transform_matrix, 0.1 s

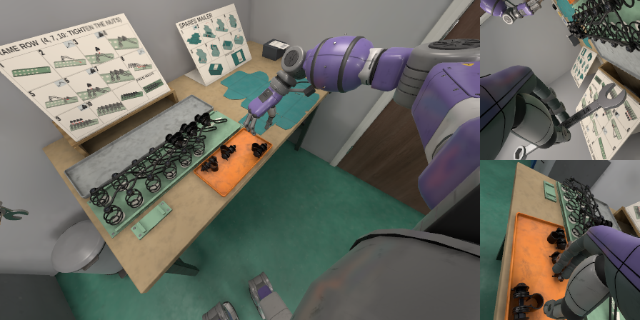R 481 -319 125, -1 0 -100, 13 99 0, 39, tips 15 20 125, 24 73 125, 7 74 125, -10 41 66. L 494 343 240, 100 0 0, 0 100 1, 7, tips 14 -37 125, 22 -59 126, 4 -60 126, -10 -41 66. Base. Head -30 55. Camera 134 -36 560, 50 -29 -82, -50 -87 0
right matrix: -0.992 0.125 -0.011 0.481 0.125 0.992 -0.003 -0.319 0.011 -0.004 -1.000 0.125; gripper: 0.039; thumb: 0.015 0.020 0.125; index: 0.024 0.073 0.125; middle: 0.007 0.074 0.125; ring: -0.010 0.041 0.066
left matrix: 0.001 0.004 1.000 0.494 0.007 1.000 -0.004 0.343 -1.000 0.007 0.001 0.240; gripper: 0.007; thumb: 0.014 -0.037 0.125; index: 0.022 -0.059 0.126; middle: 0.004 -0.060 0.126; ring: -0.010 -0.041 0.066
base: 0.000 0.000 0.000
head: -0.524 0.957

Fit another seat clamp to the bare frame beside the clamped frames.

right matrix: -0.994 -0.110 0.001 0.488 -0.110 0.994 -0.001 -0.313 -0.001 -0.001 -1.000 0.100; gripper: 0.038; thumb: 0.015 0.020 0.124
left matrix: 0.002 0.004 1.000 0.494 0.007 1.000 -0.004 0.343 -1.000 0.007 0.002 0.240; gripper: 0.000; thumb: 0.015 -0.054 0.119; index: 0.021 -0.051 0.123; middle: 0.004 -0.052 0.122; ring: -0.010 -0.041 0.065
